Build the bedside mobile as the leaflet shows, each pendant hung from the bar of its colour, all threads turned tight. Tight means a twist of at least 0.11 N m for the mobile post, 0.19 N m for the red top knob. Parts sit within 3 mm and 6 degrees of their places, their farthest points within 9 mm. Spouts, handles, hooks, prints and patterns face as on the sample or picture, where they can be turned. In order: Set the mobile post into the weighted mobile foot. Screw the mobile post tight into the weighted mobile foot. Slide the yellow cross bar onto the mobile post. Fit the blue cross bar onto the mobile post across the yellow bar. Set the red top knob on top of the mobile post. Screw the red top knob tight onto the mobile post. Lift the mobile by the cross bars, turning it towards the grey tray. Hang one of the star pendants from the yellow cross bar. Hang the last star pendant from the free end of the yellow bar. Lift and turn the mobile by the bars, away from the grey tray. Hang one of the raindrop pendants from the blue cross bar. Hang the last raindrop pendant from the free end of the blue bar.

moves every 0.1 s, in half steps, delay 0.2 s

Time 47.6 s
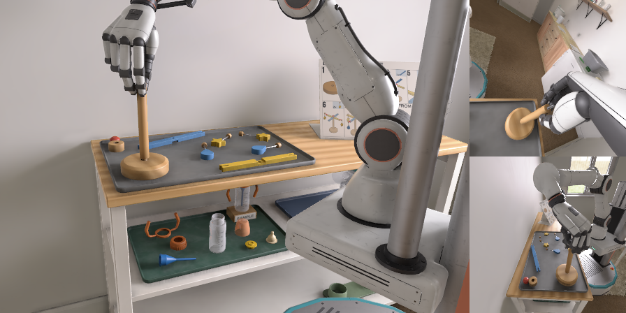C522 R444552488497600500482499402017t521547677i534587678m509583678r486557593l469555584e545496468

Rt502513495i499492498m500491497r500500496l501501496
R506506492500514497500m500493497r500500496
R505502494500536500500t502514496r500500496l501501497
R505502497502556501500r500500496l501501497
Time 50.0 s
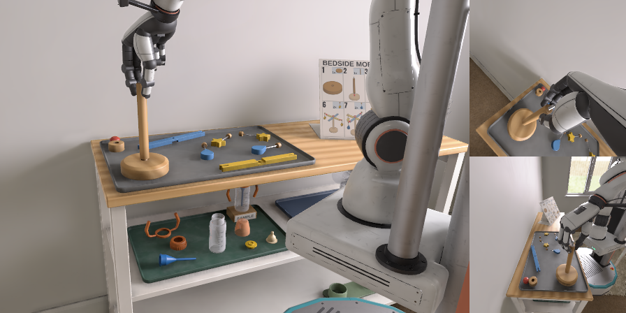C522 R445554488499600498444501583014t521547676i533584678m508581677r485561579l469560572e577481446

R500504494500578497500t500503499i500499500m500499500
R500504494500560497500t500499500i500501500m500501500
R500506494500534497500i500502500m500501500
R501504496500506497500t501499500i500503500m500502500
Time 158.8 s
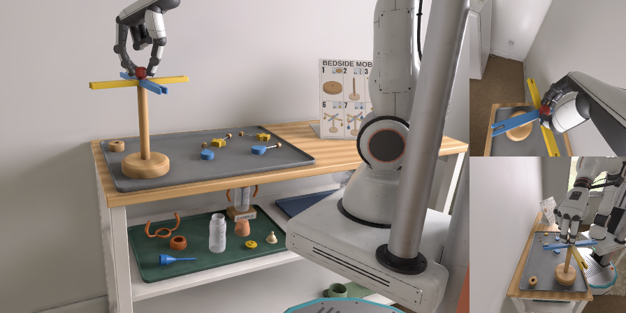C522 R446542490500600498403500524021t522546676i534589678m508588677r486559580l469559572e582480447

R501502496504562498500
R500502494504566498500
R500502494503572497500
R500502494501582498500
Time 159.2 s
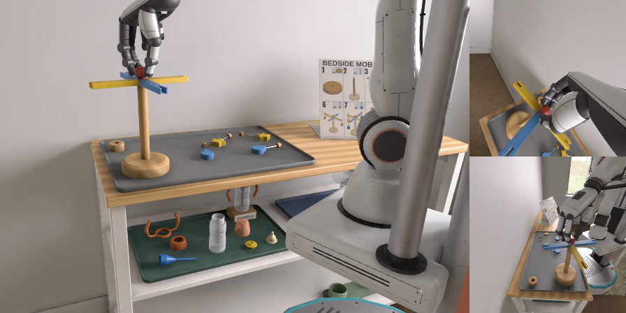C522 R446542490499600498423501564021t522546677i534589678m508588677r486560580l469559572e583480446

R500502497503588497500
R501502496503588497500
R501504496501584496500t502515496m500497499r500501499
R502504494500576494500t501507498i499497499m500498499r500501500
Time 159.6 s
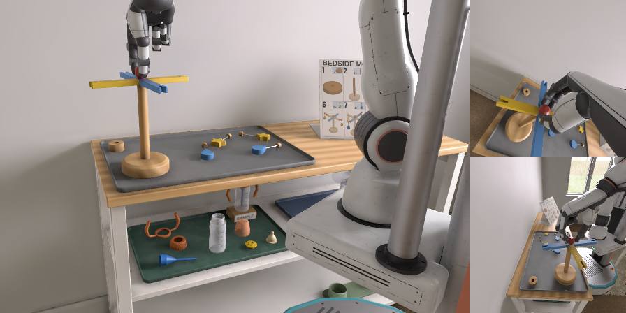C522 R446542490499600499475501597021t522546676i534589678m508588677r486560580l469559572e572482446

R502504494500568494500t501500500i500501500m500500499r500499500
R502504494500546497500t501499500m500501500r500499500
Rt501499500i500502500m500502500
R505504497500488497500t501500499i500503500m500503500
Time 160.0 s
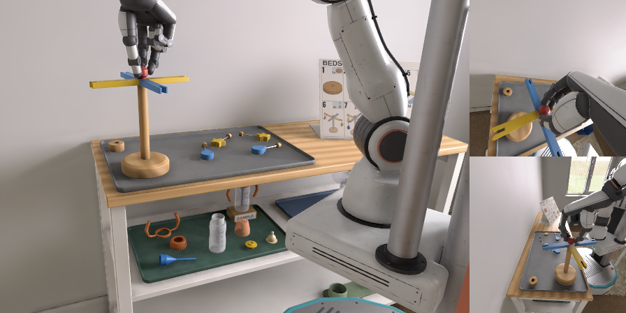C522 R445542489499600499529501596024t521543677i534589678m508588676r486560580l469559572e552488446

R504504498500460497500t501499499i500504500m500504500
R503502497498438499500t501496500i500504500m500505501r500500505l500499502
R504500495500424500500m500503501r500499505l501497507
R504498495500418503500t500497500r500498510l500498505
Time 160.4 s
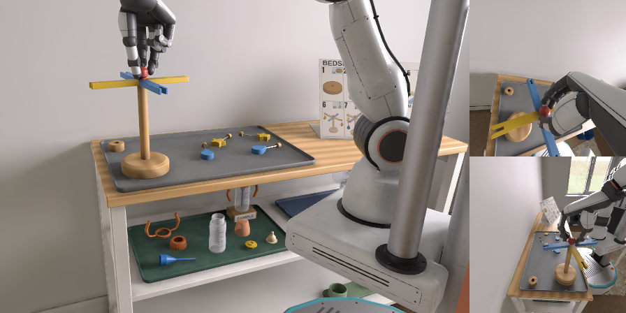C522 R445542490501600499507501600033t522539677i534594678m508593677r486559581l469559573e557486446

R504498493500412503500t499499500l501498508
R504498493499410502500t499500500m500501500r500499506
R504498495500416503500t500501500l501499505
R504498495499424504500r500500503
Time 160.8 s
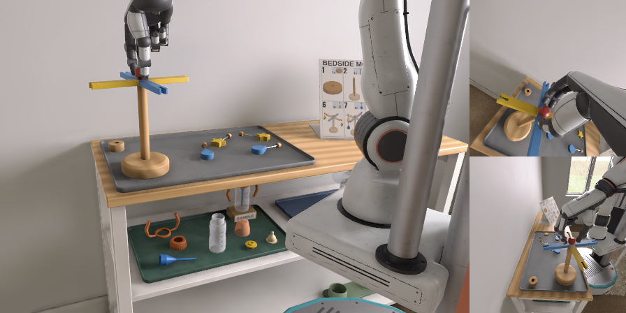C522 R445542490502600499452501588037t521537677i534595678m508594677r486557590l469556581e572482446

R504500495499430504500t500501500
R503500497499436504500l500500501
R503498497499438504500
R503498497499440502500
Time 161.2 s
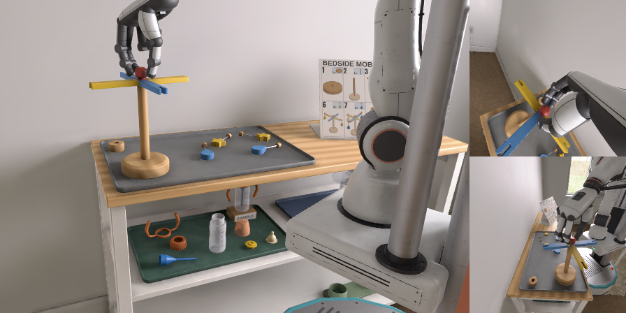C522 R446542490501600500413501549036t521538677i534595678m508595677r486557594l470555584e582480446

R501498496499444502500
R501500496499442502500
R501500496499440502500
R501500496497436500500
